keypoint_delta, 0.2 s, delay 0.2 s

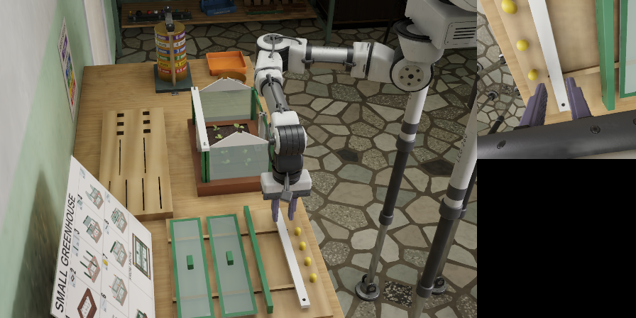R 119 946 1011, 0 100 0, -99 0 -15, 28. Base. Camera 1013, 1 61 79, 100 -1 0

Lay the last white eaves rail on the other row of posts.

R510512430501500500501500500 B500500500
